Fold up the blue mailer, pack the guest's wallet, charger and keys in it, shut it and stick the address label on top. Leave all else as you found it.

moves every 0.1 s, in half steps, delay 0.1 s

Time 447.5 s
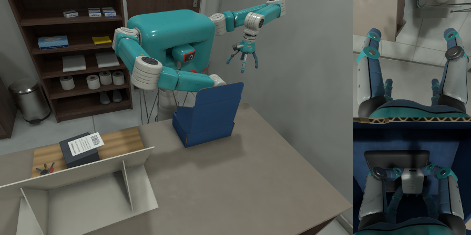C541 R546665436500600500593500462042t500472622i529500622m500528622r473500622e479590416 L592622509501600500402501519126t500573623i572500623m500427623r427500623e635567567

Rt500507498i489500497m501489497r510500497
R498494501t500499500i501500500m500501500r499500500
Rt500498500i502500500m500502500r498500500
Rt500497500i503500500m500503500r498500500
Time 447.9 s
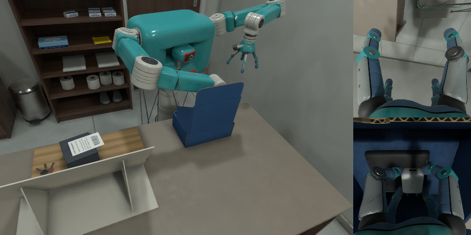C541 R546665436500600500593500462046t500470623i531500623m500530623r471500623e479590416 L592622509501600500402501519126t500573623i572500623m500427623r427500623e635567567

Rt500497500i503500500m500503500r497500500
R501494502t500492500i507500500m500507500r492500500
R501480502i505500500
R499464503t500496500m500505500
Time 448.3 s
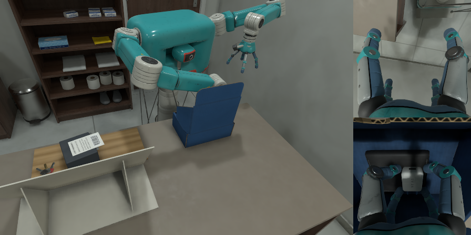C541 R546664436500600500593500462057t500464623i536500623m500535623r466500623e479590416 L592622509501600500402501519126t500573623i572500623m500427623r427500623e635567567

R498450501
R498444501
R498462501
R499484503
